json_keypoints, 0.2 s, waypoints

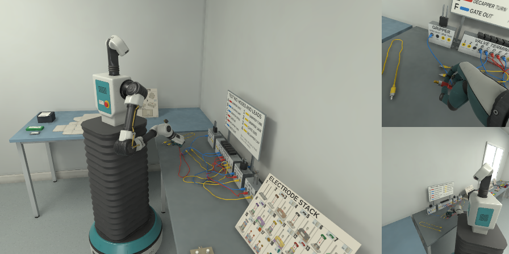R 290 -274 65, 28 32 -91, 75 -66 0, 1, tips 18 34 106, 20 57 108, 7 45 62, -10 43 55, -22 42 50. Base. Camera -939 -1302 846, 75 56 -37, 61 -79 4
{"arm": {"points": [256.8, -312.7, 173.6, 281.9, -267.3, 64.8, 298.0, -281.5, 64.7], "thumb": [18.0, 34.4, 106.0], "index": [20.1, 56.6, 107.7], "middle": [6.8, 45.1, 61.8], "ring": [-10.1, 43.2, 55.1], "little": [-22.2, 42.4, 50.0]}, "base": [0.0, 0.0, 0.000]}

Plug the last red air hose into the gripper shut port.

{"arm": {"points": [261.3, -312.4, 176.5, 286.9, -267.5, 67.7, 301.9, -280.7, 67.7], "thumb": [19.3, 43.2, 101.4], "index": [20.9, 47.5, 102.8], "middle": [6.8, 45.1, 61.7], "ring": [-10.2, 43.7, 54.9], "little": [-21.8, 42.3, 50.1]}, "base": [0.0, -0.1, 0.000]}
